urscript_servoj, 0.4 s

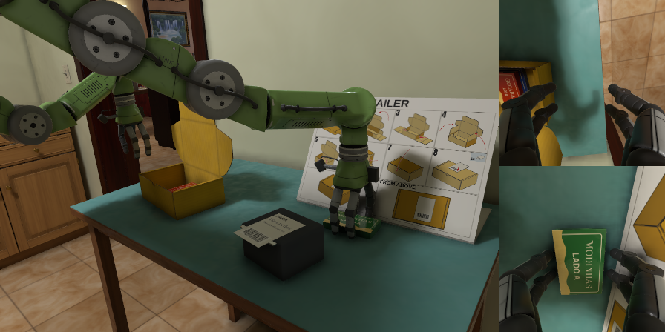R joints 24 53 -5 35 150 100 119, 615 -430 15, 0 0 -100, 99 12 0, 84, tips 19 -50 147, 18 50 147, -18 48 147, -18 -50 147. L joints 9 -18 62 73 118 152 11, 470 253 127, 5 -1 -100, 13 99 0, 78, tips 18 47 146, 18 -47 147, -18 -47 147, -18 47 146. Torso joints 722. Base. Camera -49 -793 388, 67 68 -29, 70 -71 -8
servoj([0.4115, 0.9278, -0.0898, 0.6078, 2.6105, 1.7369, 2.0775]) # right
rq_move(84) # right
set_thumb([0.019, -0.050, 0.147]) # right
set_index([0.018, 0.050, 0.147]) # right
set_middle([-0.018, 0.048, 0.147]) # right
set_ring([-0.018, -0.050, 0.147]) # right
servoj([0.1513, -0.3100, 1.0780, 1.2770, 2.0533, 2.6477, 0.1896]) # left
rq_move(98) # left
set_thumb([0.018, 0.047, 0.146]) # left
set_index([0.018, -0.047, 0.147]) # left
set_middle([-0.018, -0.047, 0.147]) # left
set_ring([-0.018, 0.047, 0.146]) # left
set_torso([0.722])
set_base([0.000, 0.000, 0.0000])

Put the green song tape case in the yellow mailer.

servoj([0.4114, 0.9316, -0.0920, 0.6029, 2.6120, 1.7342, 2.0774]) # right
rq_move(110) # right
set_thumb([0.019, -0.044, 0.147]) # right
set_index([0.018, 0.043, 0.147]) # right
set_middle([-0.018, 0.042, 0.147]) # right
set_ring([-0.018, -0.044, 0.147]) # right
servoj([0.1511, -0.3105, 1.0789, 1.2769, 2.0527, 2.6483, 0.1893]) # left
rq_move(97) # left
set_base([0.000, 0.000, 0.0004])
